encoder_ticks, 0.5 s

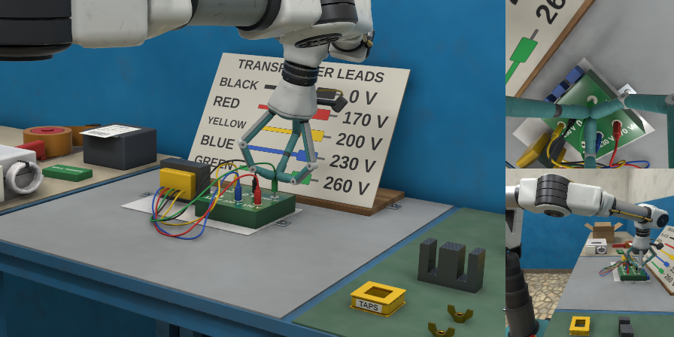R joints 92 12 -110 42 -64 69 5, 725 12 48, 4 24 -97, -94 -32 -12, 3, tips 0 -7 167, 6 3 166, -9 6 168. Torso joints 338. Camera -420 -819 432, 77 59 -24, 61 -79 2
3099,2184,801,2524,1325,2827,2108,3,0,-7,167,6,3,166,-9,6,168,338

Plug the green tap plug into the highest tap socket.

3082,2176,798,2509,1321,2817,2101,0,0,-4,166,5,3,166,-4,3,166,338
